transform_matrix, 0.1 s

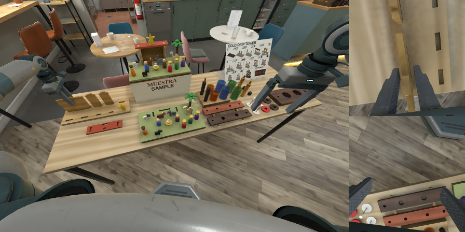R 479 -351 281, 0 0 -100, 0 100 0, 128. L 580 721 93, 0 -1 -100, -93 -36 0, 27. Base. Camera 129 9 639, 60 7 -80, 11 -99 0
right matrix: -1.000 0.000 -0.002 0.479 0.000 1.000 -0.001 -0.351 0.002 -0.001 -1.000 0.281; gripper: 0.128
left matrix: 0.360 -0.933 -0.003 0.580 -0.933 -0.360 -0.006 0.721 0.004 0.005 -1.000 0.093; gripper: 0.027
base: 0.000 0.000 0.000

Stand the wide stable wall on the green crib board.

right matrix: -1.000 0.000 -0.001 0.479 0.000 1.000 0.000 -0.351 0.001 0.000 -1.000 0.280
left matrix: 0.360 -0.933 -0.005 0.580 -0.933 -0.360 0.002 0.721 -0.004 0.004 -1.000 0.093; gripper: 0.000
